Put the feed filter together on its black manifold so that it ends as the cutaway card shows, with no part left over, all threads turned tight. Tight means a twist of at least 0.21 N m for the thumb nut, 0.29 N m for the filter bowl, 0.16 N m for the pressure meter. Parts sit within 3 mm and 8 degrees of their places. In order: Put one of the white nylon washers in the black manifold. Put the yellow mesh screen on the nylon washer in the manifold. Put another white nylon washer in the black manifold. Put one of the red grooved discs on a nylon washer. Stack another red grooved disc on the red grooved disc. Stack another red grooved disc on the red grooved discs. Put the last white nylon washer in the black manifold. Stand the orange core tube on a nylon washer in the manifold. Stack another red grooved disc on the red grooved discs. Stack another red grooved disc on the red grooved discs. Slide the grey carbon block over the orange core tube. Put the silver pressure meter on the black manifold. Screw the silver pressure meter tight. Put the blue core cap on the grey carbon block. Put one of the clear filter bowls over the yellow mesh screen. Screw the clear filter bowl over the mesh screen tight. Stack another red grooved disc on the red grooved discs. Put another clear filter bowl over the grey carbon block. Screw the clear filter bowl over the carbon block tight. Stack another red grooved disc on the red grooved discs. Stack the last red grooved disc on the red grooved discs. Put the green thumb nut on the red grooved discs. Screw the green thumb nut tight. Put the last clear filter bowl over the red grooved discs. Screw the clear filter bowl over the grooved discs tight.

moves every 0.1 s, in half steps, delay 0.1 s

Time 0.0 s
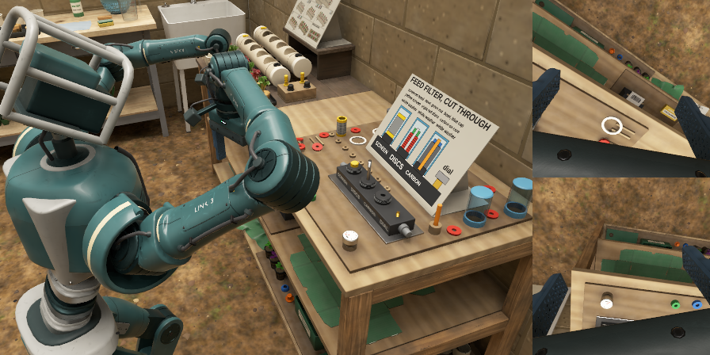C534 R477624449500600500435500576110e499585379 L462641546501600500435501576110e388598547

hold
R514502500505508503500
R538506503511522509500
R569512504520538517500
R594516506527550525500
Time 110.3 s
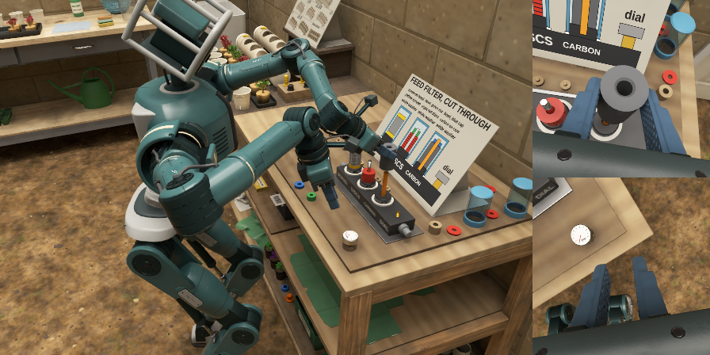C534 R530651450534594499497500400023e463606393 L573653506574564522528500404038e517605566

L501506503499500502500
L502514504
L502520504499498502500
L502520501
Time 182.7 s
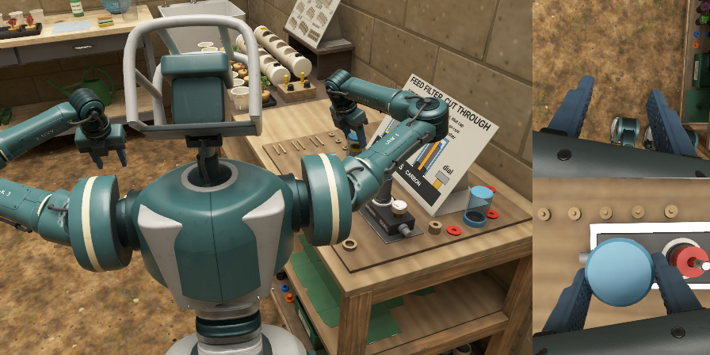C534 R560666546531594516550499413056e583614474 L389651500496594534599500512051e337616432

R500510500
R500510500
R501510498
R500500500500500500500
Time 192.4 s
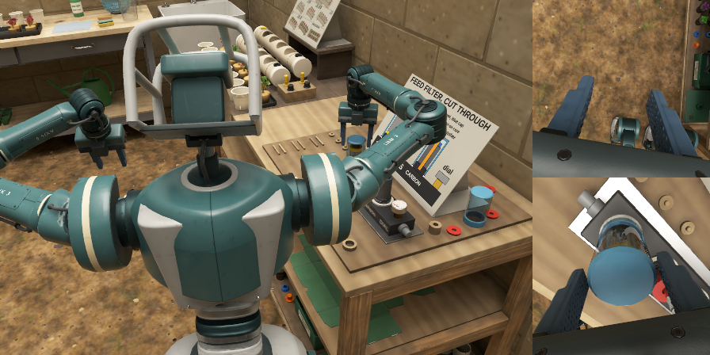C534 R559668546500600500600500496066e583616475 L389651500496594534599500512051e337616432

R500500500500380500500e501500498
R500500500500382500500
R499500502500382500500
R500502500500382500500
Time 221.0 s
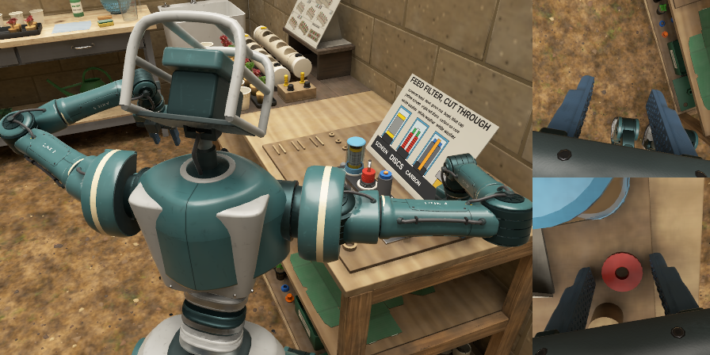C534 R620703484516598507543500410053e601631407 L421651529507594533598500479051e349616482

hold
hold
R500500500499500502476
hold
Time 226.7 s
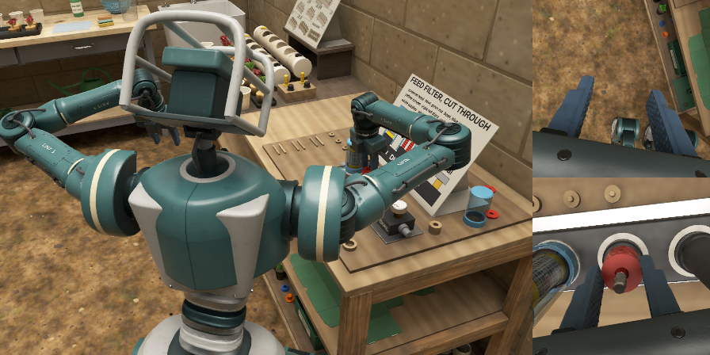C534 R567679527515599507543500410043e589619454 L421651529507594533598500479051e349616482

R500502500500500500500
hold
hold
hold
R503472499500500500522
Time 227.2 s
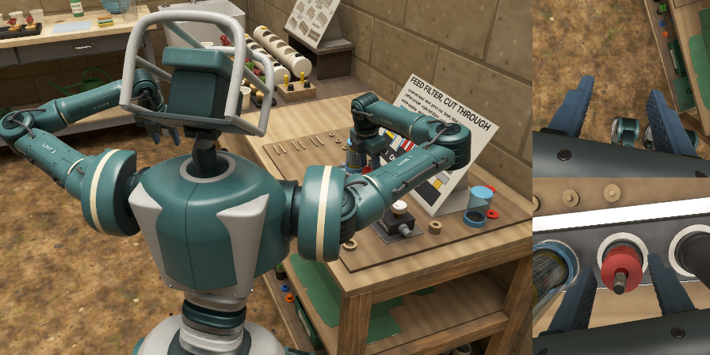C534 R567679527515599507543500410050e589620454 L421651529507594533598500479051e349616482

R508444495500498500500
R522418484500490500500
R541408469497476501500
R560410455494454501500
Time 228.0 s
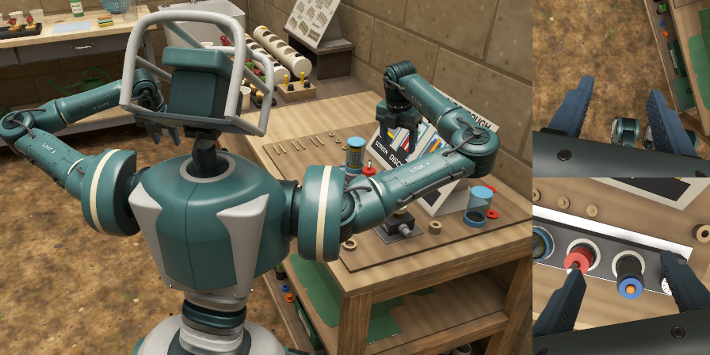C534 R587651512510599509580497440072e597614433 L421651529507594533598500478051e349616482

R613486439490428501500
R615498443490428501500
R617508447491426499500
R616524453491422499500
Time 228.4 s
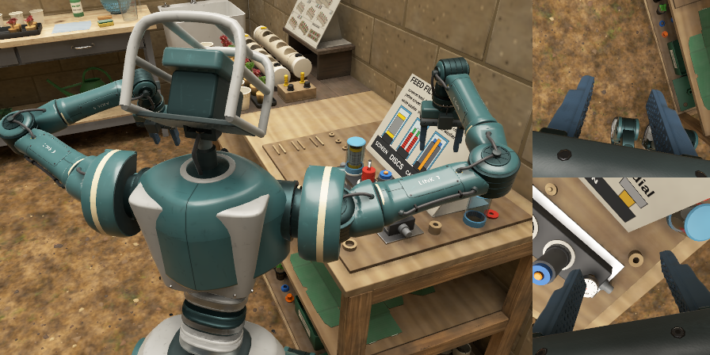C534 R611649499504600507599496489072e599618423 L421651529507594533598500479051e349616482

R609540461490420501500
R593562474490420501500
R572576487493426500500
R543574499493442500500
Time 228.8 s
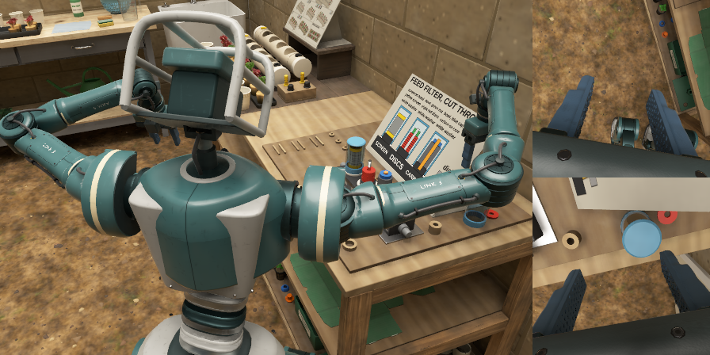C534 R632659492500600503590499544072e600621425 L421651529507594533598500479051e349616482

R520560506496460500500
R505534508498478499500
hold
hold
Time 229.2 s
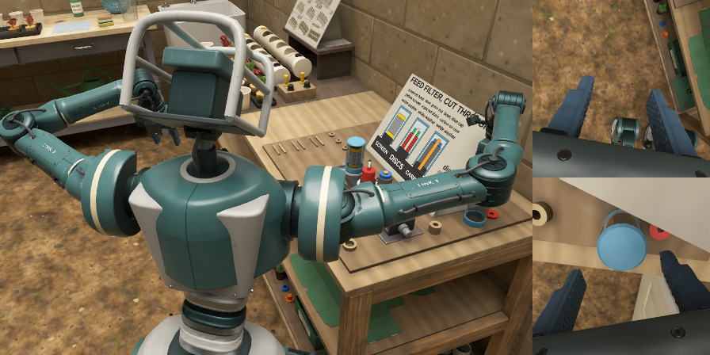C534 R636669492499600500576500565072e599623427 L421651529507594533598500479051e349616482

hold
hold
R500518504
R498536506
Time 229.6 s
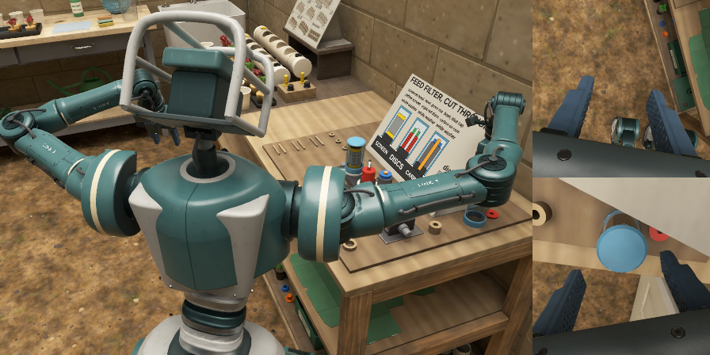C534 R636671493500600500576500565072e599624427 L421651529507594533598500479051e349616482

R498540506498500499500
R498534503
R499530502e500502500
R500530500e499500497
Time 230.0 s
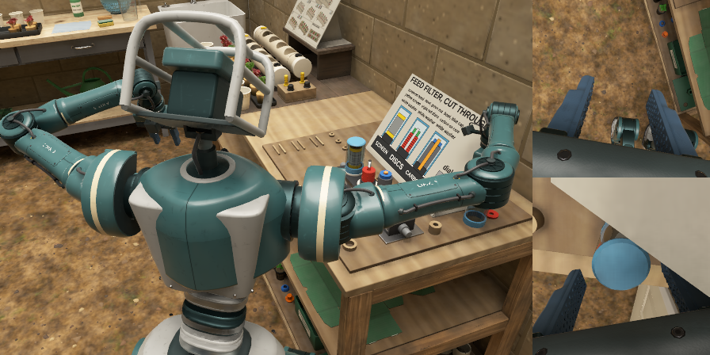C534 R636678493500600499576500564072e599625428 L421651529507594533598500479051e349616482

R500528500
R498528499
R500518500
hold
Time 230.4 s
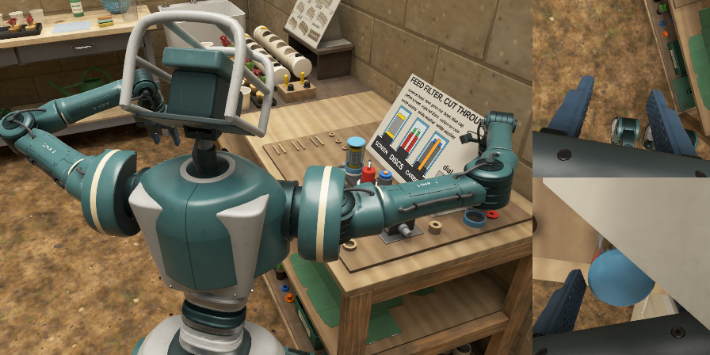C534 R636683494500600499576500564072e600626427 L421651529507594533598500479051e349616482

hold
hold
R500500500500500500477
hold
hold
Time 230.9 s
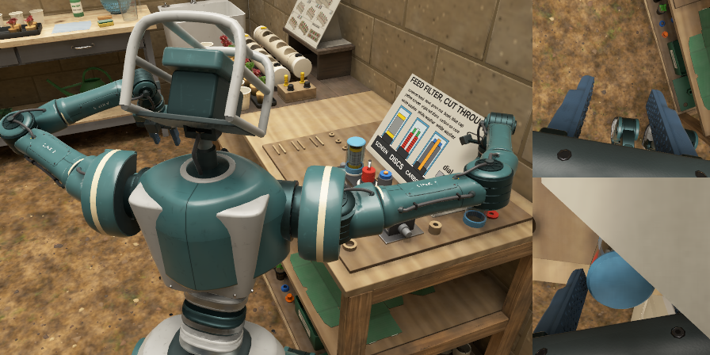C534 R636683494500600500576500564058e600626428 L421651529507594533598500479051e349616482

hold
hold
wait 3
R500476500
R498448499
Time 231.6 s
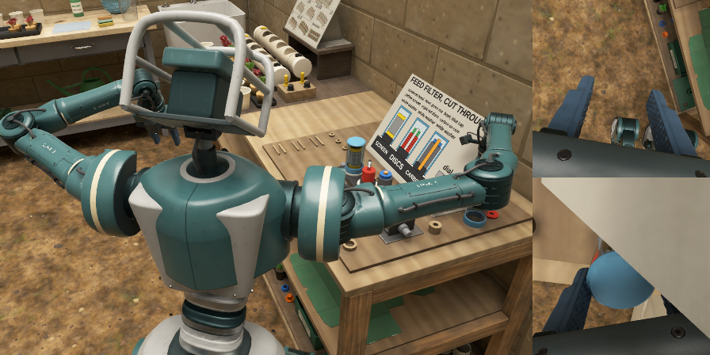C534 R636680494500600500576500565056e600626427 L421651529507594533598500479051e349616482

R494418494500498500500
R488402490500494500500
R469396482500484500500
R448404478500476500500
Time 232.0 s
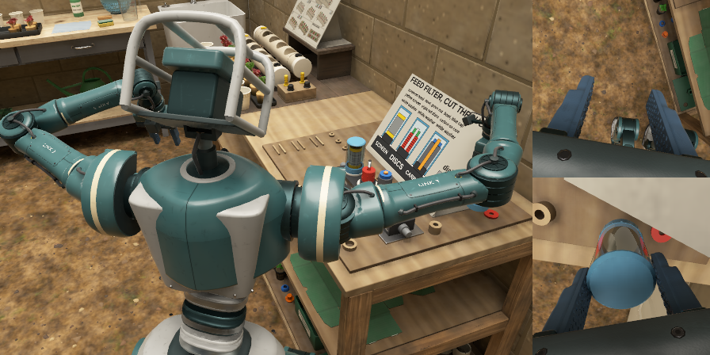C534 R632663491500600500573500569056e600622425 L421651529507594533598500479051e349616482

R422418492500468500500
R405432510499464502500
R396444526499460502500
R390450534499460502500e492472523
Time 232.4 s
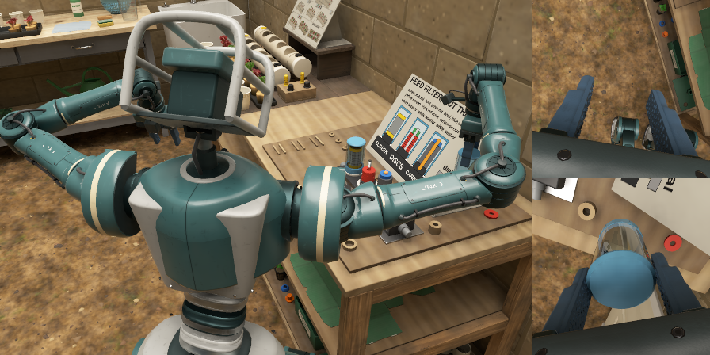C534 R614648492501600500553499585056e599619423 L421651529507594533598500479051e349616482

R391452537499462502500
R390454538499464502500
R390456538500464500500
R392464538500464500500
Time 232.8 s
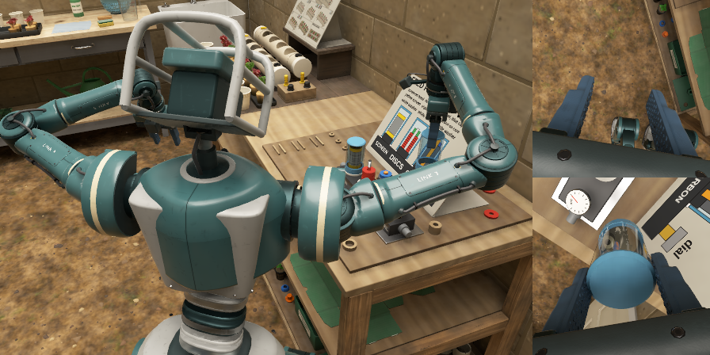C534 R589637501501600500526500597056e597613431 L421651529507594533598500479051e349616482

R399486535501466503500
R414512530501470503500
R445534519499482502500e494498517
R475540510
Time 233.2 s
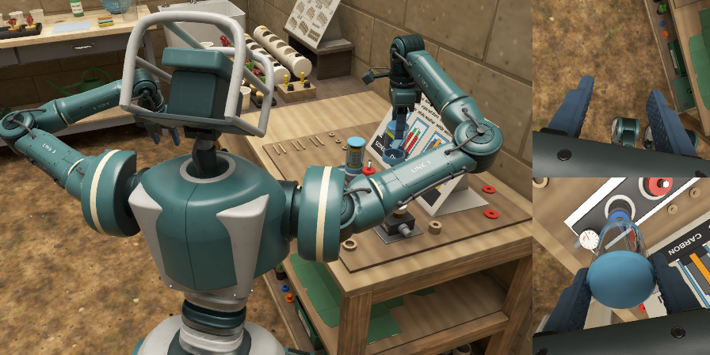C534 R574639506501600500509500600056e594610438 L421651529507594533598500479051e349616482

R493528503
hold
hold
hold
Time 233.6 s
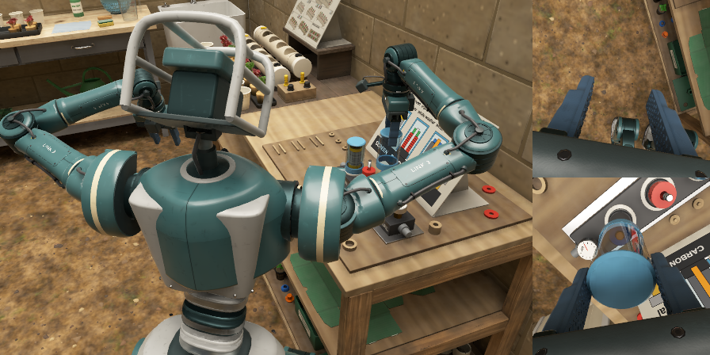C534 R573642506500600500508500600056e594611438 L421651529507594533598500479051e349616482

R499512497501500498500
R498526496502500497500
R498532496
R499532497
R500538500
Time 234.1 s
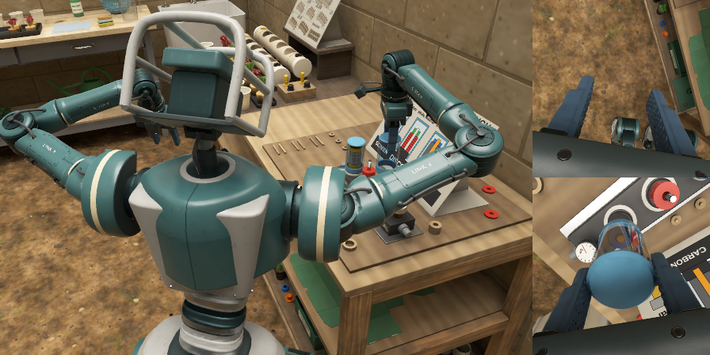C534 R573648506502600501509499600056e595613436 L421651529507594533598500479051e349616482

R500546500
R500550500
R500552500
R498550499
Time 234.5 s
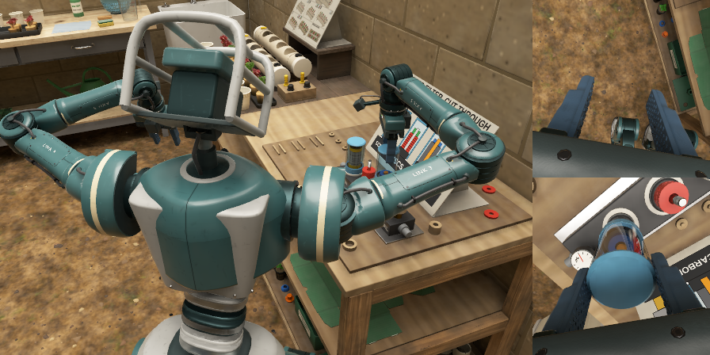C534 R573657506502600501509499600056e597617435 L421651529507594533598500479051e349616482

R499542497
R501524498
R500508500
hold
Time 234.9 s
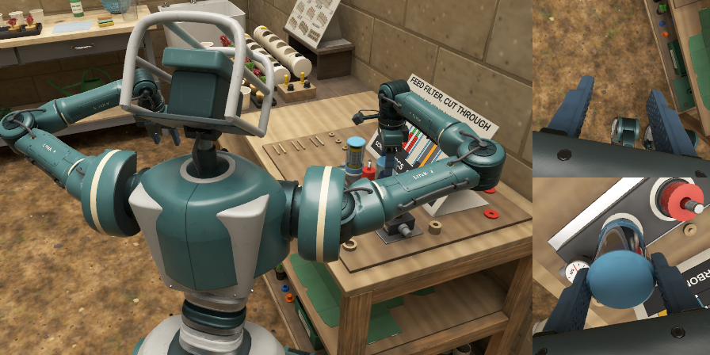C534 R573665506502600501509499600056e597619435 L421651529507594533598500479051e349616482

hold
R500500500
R500504500
R500508500
R500510500
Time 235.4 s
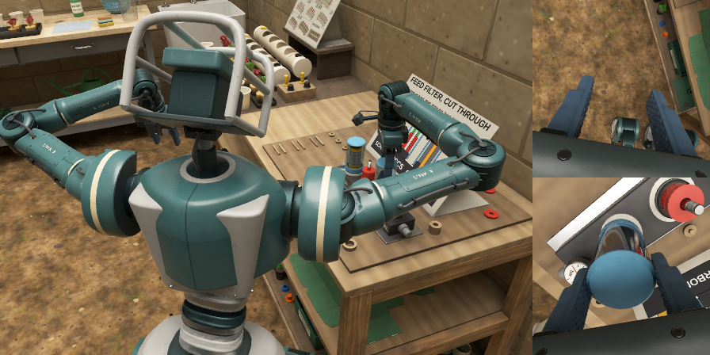C534 R573665506502600501509499600056e597619435 L421651529507594533598500479051e349616482

R500508500
R500508500
R500510500
R500510500
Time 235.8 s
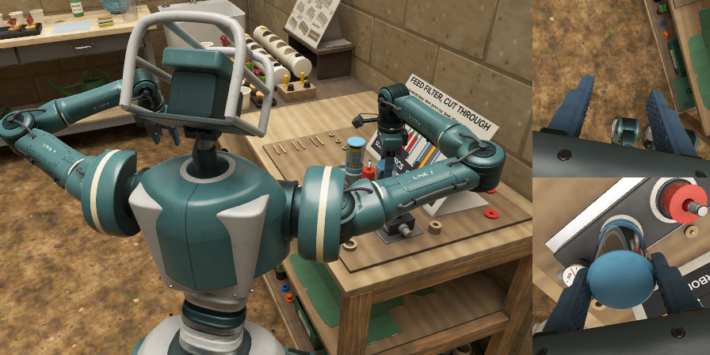C534 R573667506502600501509499600056e597620435 L421651529507594533598500479051e349616482

R500508500
R500506500
R498498499
hold
hold
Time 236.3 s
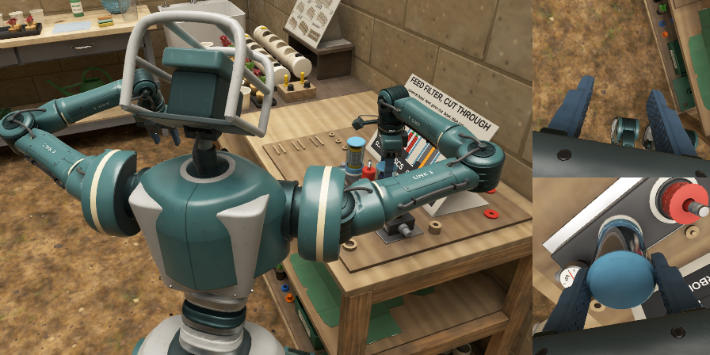C534 R573668506502600500509499600056e597620435 L421651529507594533598500479051e349616482

R498498499502500501504
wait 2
R498498496502548501500
R498500496502596501500
R498500496502618501500
R498500496502622501500e499496502
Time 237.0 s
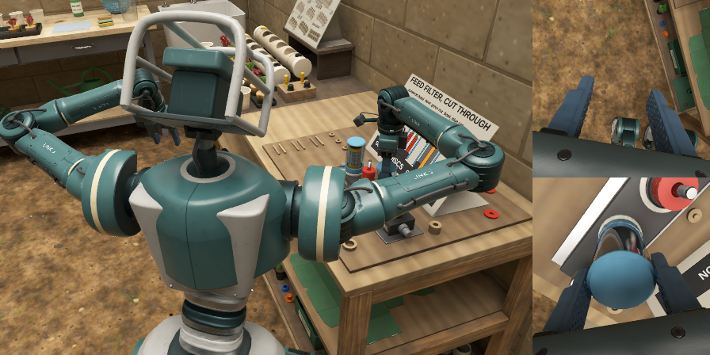C534 R573668506502600500550499587056e597621436 L421651529507594533598500479051e349616482

R498500496502622501500
R499500494502624501500
R497500493500624500500e499494497
R497500493500624500500
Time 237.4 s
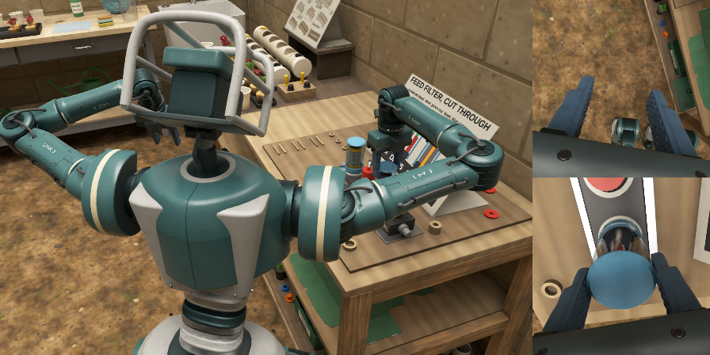C534 R573668507501600499599499516056e597620436 L421652529507594533598500479051e349616482

R497500493499622502500
R497500493499622502500
R496500495499622502500e500494496
R494500494499622502500
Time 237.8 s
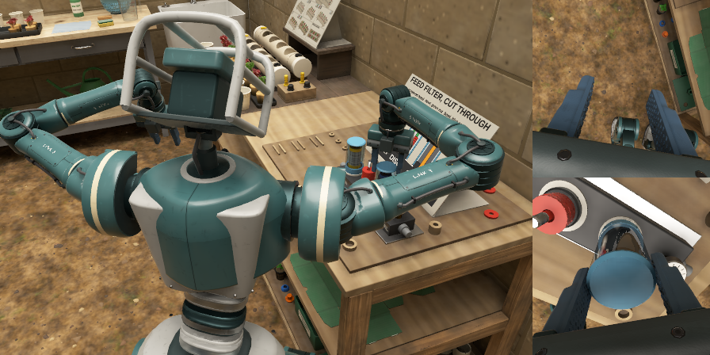C534 R574669506500600499568499427056e597619435 L421651529507594533598500479051e349616482

R494500494499622502500
R496500495499622502500
R495500497501622503500e502498494
R495500497501624503500
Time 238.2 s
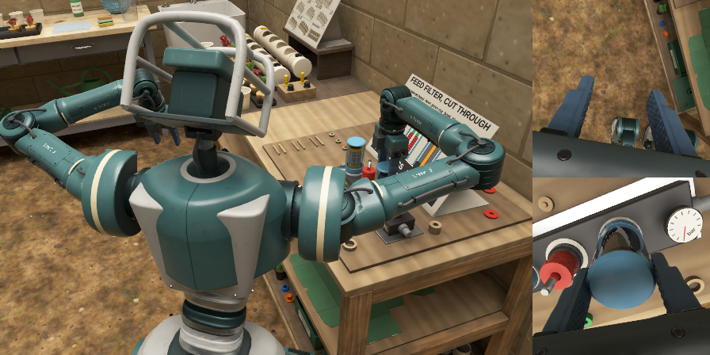C534 R574669506499600499487499401056e597619435 L421651529507594533598500479051e349616482

R495500497501622503500
R495500497501614503500e500496496
R495500497501572503500
R497498498502530501500
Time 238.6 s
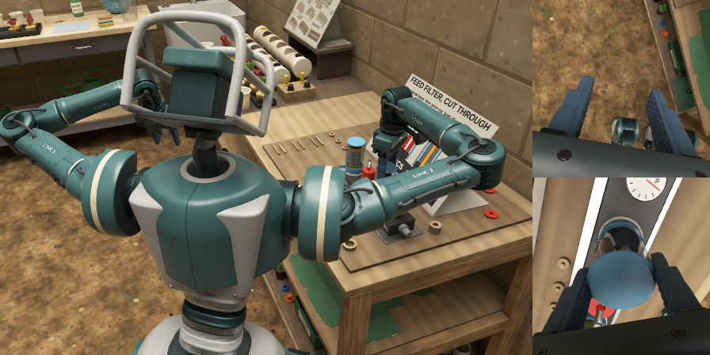C534 R574669506499600500425499433056e597618434 L421651529507594533598500479051e349616482

R497498498500506500500
hold
hold
R500498500
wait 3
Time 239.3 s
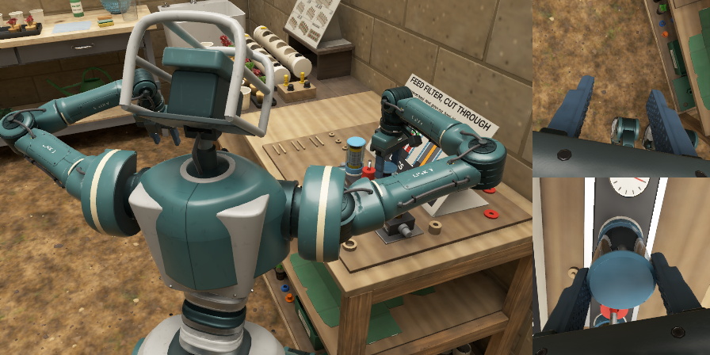C534 R574669506499600501422499438056e597618434 L421651529507594533598500479051e349616482

R498500499500500500510
hold
hold
hold
R500500500500498500500
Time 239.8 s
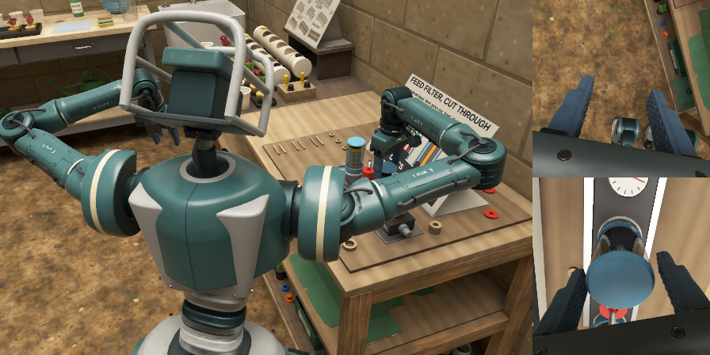C534 R573669506498600501422499438066e597618434 L421651529507594533598500479051e349616482

R500500500500462500500
R498500499500416500500
R498500499500388500500
R498500499500382500500
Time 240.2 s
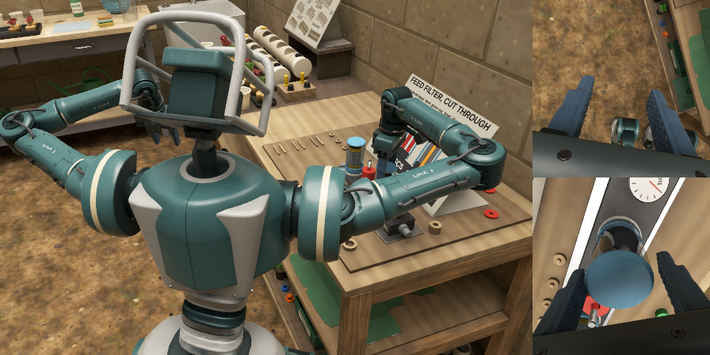C534 R573669506498600500460499408066e597619434 L421651529507594533598500479051e349616482

R500500500500382500500e499496502
R500500500500382500500
R500498500501382498500
R501500498500380500500
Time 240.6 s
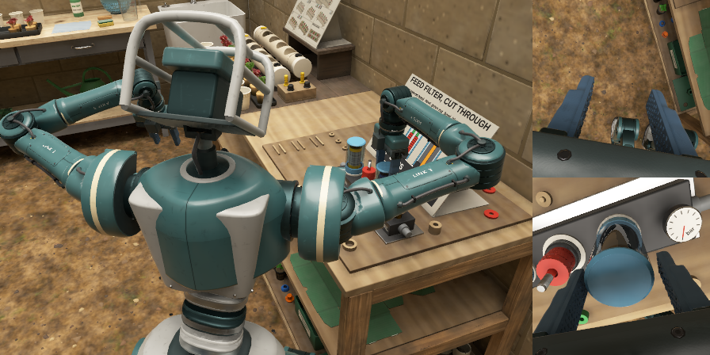C534 R573669506499600498553499415066e597619435 L421651529507594533598500479051e349616482

R501500498500382500500
R502500501500382500500
R500500500500382500500e500498500
R500500500500382500500
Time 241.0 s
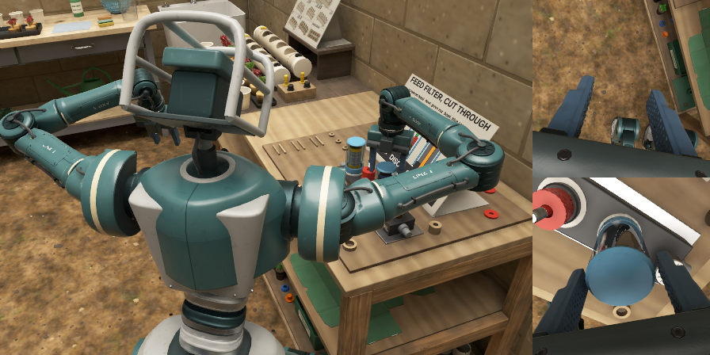C534 R573669506500600498597499474066e597620436 L421651529507594533598500479051e349616482

R500500500500384500500
R500502500500382500500
R502500501502382501500
R502498501502384501500e502500494
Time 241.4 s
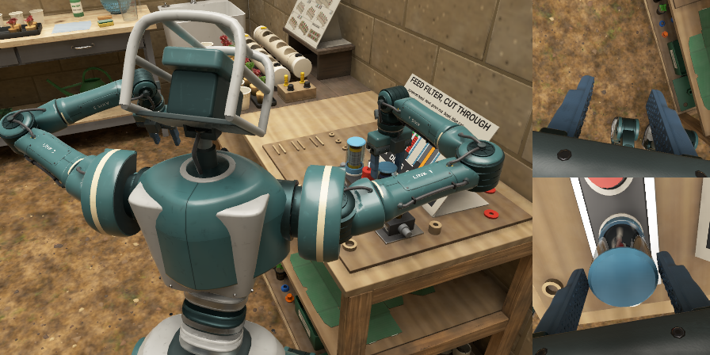C534 R573669506501600499583499556066e597621435 L421651529507594533598500479051e349616482

R500500500500384500500
R499500502501382498500
R500500500500380500500
R500500500500382500500
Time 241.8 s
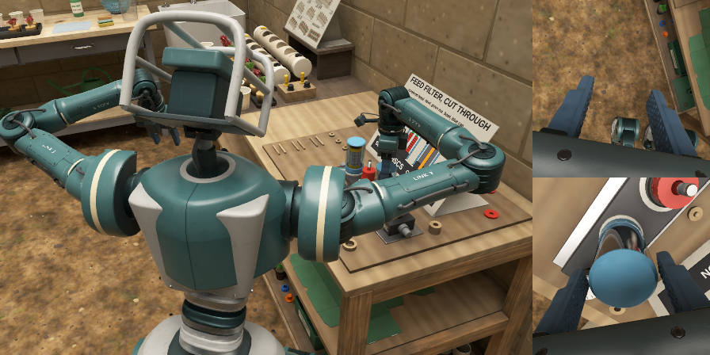C534 R573669506501600501512499599066e597621435 L421651529507594533598500479051e349616482

R500500500500384500500e500496496
R500500500501382498500
R499498502501382498500
R498500499498382499500
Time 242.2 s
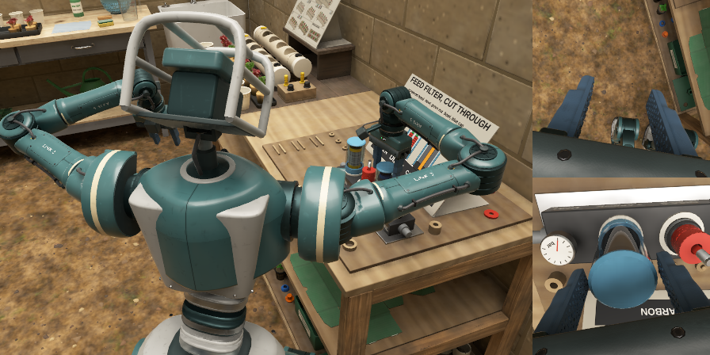C534 R573668506501600502433499575066e598622434 L421651529507594533598500479051e349616482

R500502500498382499500
R500500500500386500500
R500500500500422500500
R500500500500466500500
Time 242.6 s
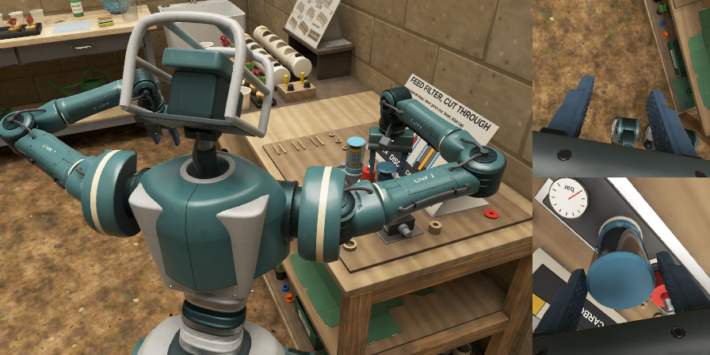C534 R573669506499600502400499509066e598623434 L421651529507594533598500479051e349616482

hold
hold
R500500500500500500483
hold
hold
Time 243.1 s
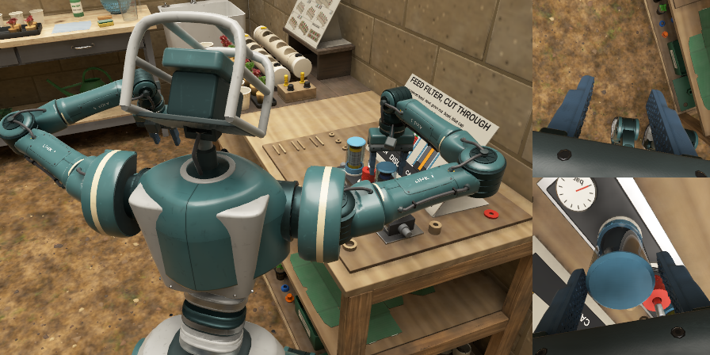C534 R573669506499600501400499505061e598623434 L421651529507594533598500479051e349616482

hold
hold
hold
R498500499500548500500e499492502
R498500499500596500500
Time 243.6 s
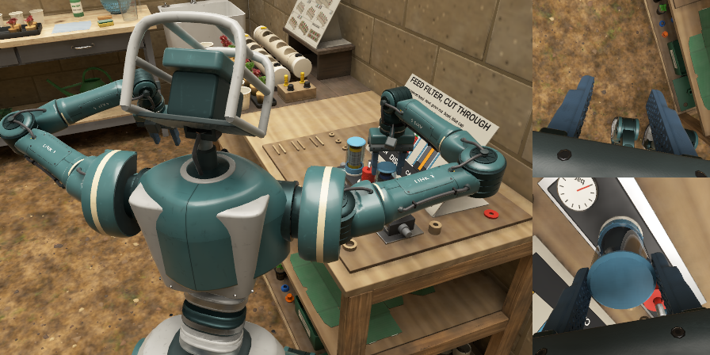C534 R573669506499600502400499509056e598623434 L421651529507594533598500479051e349616482

R500500500500616500500
R500500500500616500500
R500500500500618500500e498492503
R500500500500620500500
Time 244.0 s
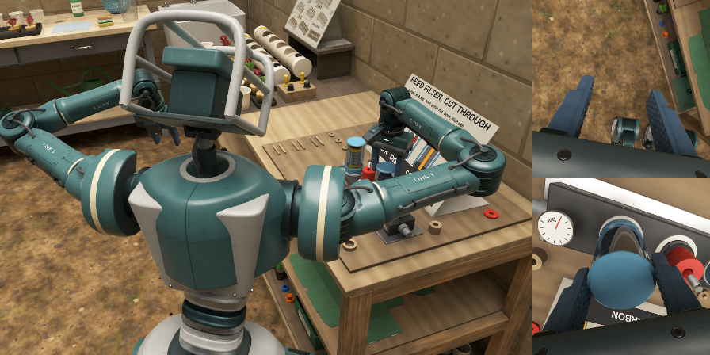C534 R573669506501600501439499579056e598622435 L421651529507594533598500479051e349616482

R501500498500620500500
R501500498502618501500
R502500497502620501500e499496502
R502500497502618501500
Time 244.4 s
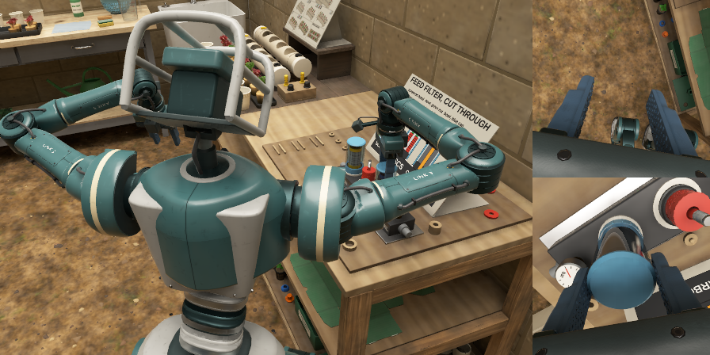C534 R573669506502600500520499598056e597621435 L421652529507594533598500479051e349616482

R500500496502620501500
R500500496500618500500e500494496
R500500496500618500500
R500500493500620500500
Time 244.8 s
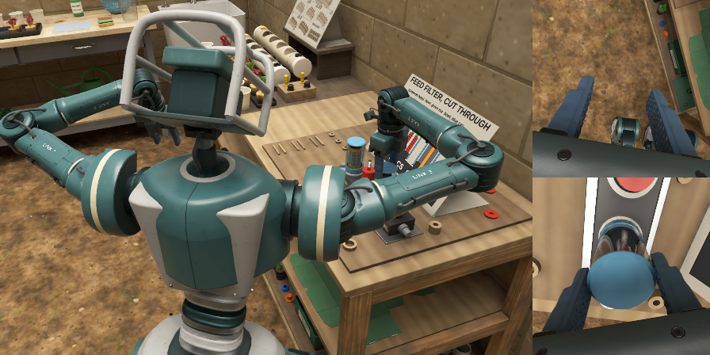C534 R573669507502600499587499549056e597620436 L421652529507594533598500479051e349616482

R500500493500618500500
R500500493500618500500
R497500493500618500500e500494496
R497500493500620500500
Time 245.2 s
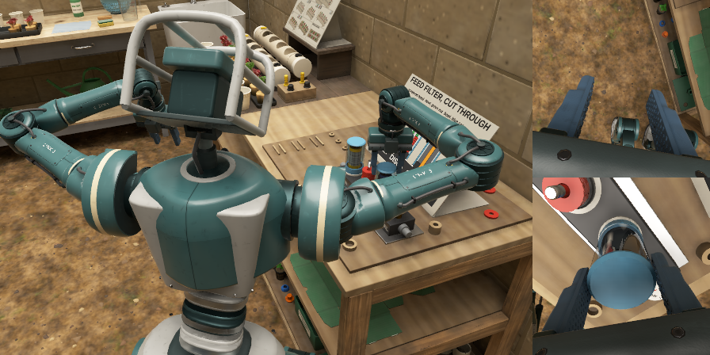C534 R574669507500600499590499455056e597620436 L421651529507594533598500479051e349616482

R497500493499618502500
R495500492499618502500
R494500494499616502500e500494496
R494500494499618502500e500494496
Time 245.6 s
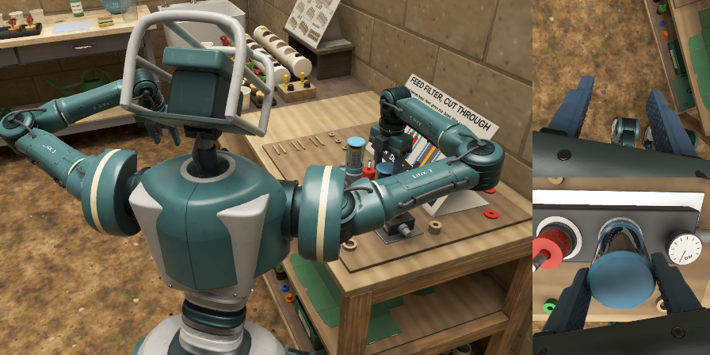C534 R574669506500600499525499403056e597619435 L421651529507594533598500478051e349616482

R493500496501618503500e500496496
R495500497501618503500e500498496
R495500497501618503500
R494500498501610503500
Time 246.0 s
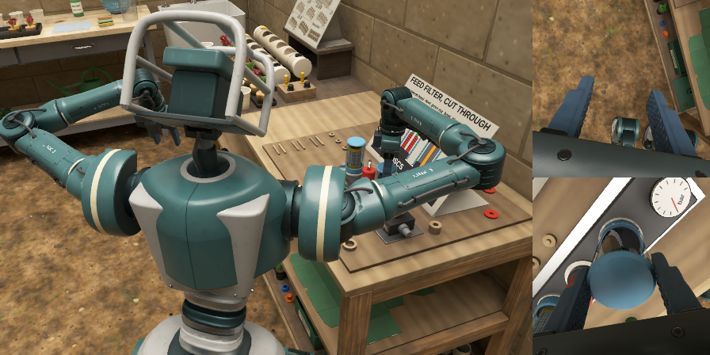C534 R574669506499600500453499412056e597618434 L421652529507594533598500479051e349616482

R494500498501570503500
hold
R496500500502504501500
hold
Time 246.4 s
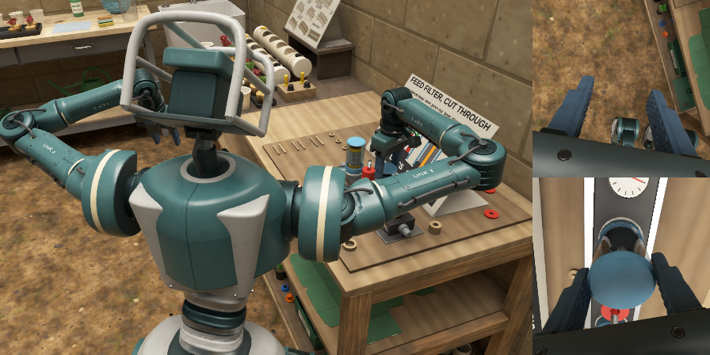C534 R574669506499600500420499439056e597619434 L421651529507594533598500479051e349616482

hold
R500500500500500500500
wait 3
R498500499500500500510
hold
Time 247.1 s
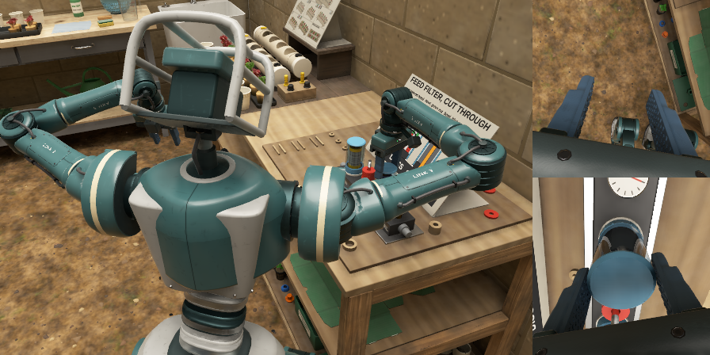C534 R573669506499600500420499440062e597619434 L421651529507594533598500479051e349616482

hold
hold
R502500501500496500500
R499500502502460501500
